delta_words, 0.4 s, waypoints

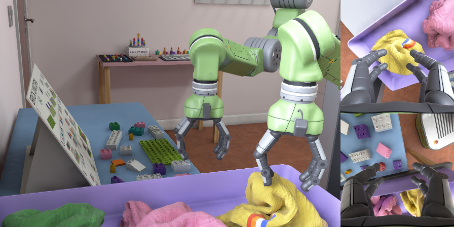R 86 359 868, 0 100 1, 100 0 7, 70, tips 18 -45 147, 18 41 147, -18 41 147, -18 -41 147. L 225 310 636, 0 100 0, -97 0 23, 49, tips 18 35 147, 18 -31 147, -18 -31 147, -18 31 147. Base. Camera 460, 1 29 96, 100 -3 0

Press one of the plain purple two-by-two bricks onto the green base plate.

R right 5 down 47 near 30 tipnear 1 ccw 7 open 1t500501500i500502500m500502500r500498500 L left 1 down 1 tipaway 0 close 7t500495500i500502500m500502500r500498500 B500500500
